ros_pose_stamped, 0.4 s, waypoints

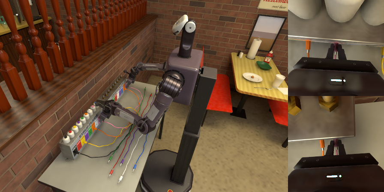R 592 -409 842, 38 1 -93, 3 -100 0, 13. L 581 127 844, 43 2 -90, 2 -100 -1, 13. Base. Camera -48 1010 1878, 24 -76 -60, -94 -34 5
right_pose: {position: {x: 0.5917, y: -0.4095, z: 0.8419}, orientation: {x: -0.981, y: -0.015, z: -0.192, w: 0.002}}
right_gripper: {position: 0.0133}
left_pose: {position: {x: 0.5807, y: 0.1267, z: 0.8436}, orientation: {x: -0.975, y: -0.011, z: -0.221, w: 0.007}}
left_gripper: {position: 0.0130}
base: {forward: 0.0000, left: 0.0000, turn_left: 0.000}

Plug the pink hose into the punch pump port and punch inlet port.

right_pose: {position: {x: 0.5895, y: -0.4102, z: 0.8409}, orientation: {x: -0.981, y: -0.014, z: -0.194, w: 0.002}}
right_gripper: {position: 0.0001}
left_pose: {position: {x: 0.5751, y: 0.1267, z: 0.8423}, orientation: {x: -0.976, y: -0.013, z: -0.215, w: 0.002}}
left_gripper: {position: 0.0002}
base: {forward: 0.0020, left: -0.0001, turn_left: 0.001}
